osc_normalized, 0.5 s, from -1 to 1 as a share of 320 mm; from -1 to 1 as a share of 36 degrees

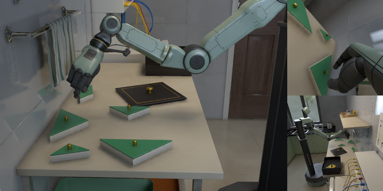R 788 -234 931, 27 -30 -92, 72 69 -1, 19, tips 19 29 148, 20 83 150, 8 52 90, -13 49 80. Base. Camera 1130 875 1332, -45 -83 -34, -88 48 0

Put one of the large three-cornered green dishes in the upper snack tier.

[0.164, -0.001, -0.156, 0.001, -0.006, 0.158, 0.67, 0.000, 0.000, 0.000, 0.000, 0.000, 0.000, 0.000, 0.000, 0.000, 0.000, 0.000, 0.000, 0.000, 0.000, 0.000]
